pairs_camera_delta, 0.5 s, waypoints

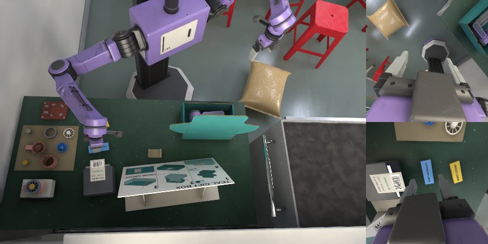R -375 89 1118, -30 37 88, -22 -92 31, 58. L 341 -306 1150, -11 34 93, -84 47 -27, 94. Base. Camera 1214, 11 -34 -93

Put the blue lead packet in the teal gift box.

R: position x=-9 y=+27 z=+77 rotation rx=+0.0 ry=+0.6 rz=-0.2 | L: position x=+0 y=+0 z=+0 | base forward=+0 left=+0 turn_left=+0.0
